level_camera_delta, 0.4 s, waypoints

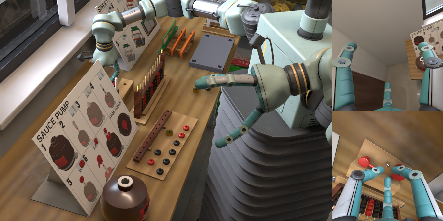R -174 1014 1411, 0 100 0, 24 0 97, 23, tips 0 -19 147, 16 10 147, -17 10 146. L 118 522 673, -93 37 -3, 0 7 100, 142, tips 0 82 147, 71 -41 147, -71 -41 147. Base. Camera 1079, 4 63 77, 100 -6 0

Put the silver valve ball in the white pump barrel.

R499540499500497500501t500500500i500500500m500500500 L500500500500500500500 B500500500
